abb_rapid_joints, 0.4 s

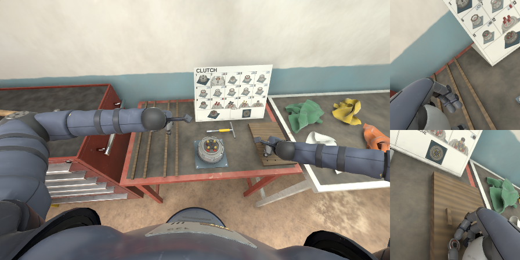R joints 71 61 -116 107 19 -55 106, 484 -331 818, 0 0 -100, 93 -36 0, 8, tips 18 30 106, 18 62 108, 6 44 71, -10 40 63, -21 39 57. L joints 68 46 -89 123 32 -85 90, 484 152 953, 0 0 -100, -99 -15 0, 25, tips 15 -27 125, 24 -66 126, 7 -67 126, -10 -40 66, -21 -39 60. Torso joints 770. Base. Camera 122 6 1471, 58 5 -82, 8 -100 0
T_ROB_R: MoveAbsJ [70.8,60.5,-115.7,107.1,18.9,-55.5,105.9], vmax, fine, tool0;
T_ROB_R: g_MoveTo 7.6;
T_ROB_R: Set_thumb [17.9,30.3,106.4];
T_ROB_R: Set_index [17.9,62.2,108.1];
T_ROB_R: Set_middle [6.3,43.6,71.3];
T_ROB_R: Set_ring [-9.6,40.1,63.0];
T_ROB_R: Set_little [-20.7,39.1,56.9];
T_ROB_L: MoveAbsJ [67.5,46.0,-88.9,123.1,31.6,-84.7,89.5], vmax, fine, tool0;
T_ROB_L: g_MoveTo 24.6;
T_ROB_L: Set_thumb [15.0,-26.7,124.8];
T_ROB_L: Set_index [23.6,-66.1,125.6];
T_ROB_L: Set_middle [6.7,-66.6,125.7];
T_ROB_L: Set_ring [-10.1,-40.0,66.1];
T_ROB_L: Set_little [-21.3,-39.0,59.6];
Set_torso [769.9];
Set_base [0.0,0.0,0.0];

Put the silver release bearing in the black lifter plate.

T_ROB_R: MoveAbsJ [71.2,60.9,-115.5,107.6,19.2,-55.8,105.5], vmax, fine, tool0;
T_ROB_R: g_MoveTo 0.0;
T_ROB_R: Set_thumb [17.9,35.8,104.4];
T_ROB_R: Set_index [18.9,54.6,105.1];
T_ROB_R: Set_middle [6.3,43.6,67.3];
T_ROB_R: Set_ring [-9.6,40.0,59.1];
T_ROB_R: Set_little [-20.7,39.1,53.6];
T_ROB_L: g_MoveTo 15.0;
T_ROB_L: Set_thumb [15.0,-32.2,124.8];
T_ROB_L: Set_index [23.6,-60.6,125.6];
T_ROB_L: Set_middle [6.7,-61.1,125.7];
T_ROB_L: Set_ring [-10.1,-40.0,65.9];
T_ROB_L: Set_little [-20.9,-39.0,59.5];
Set_base [0.2,0.0,0.0];
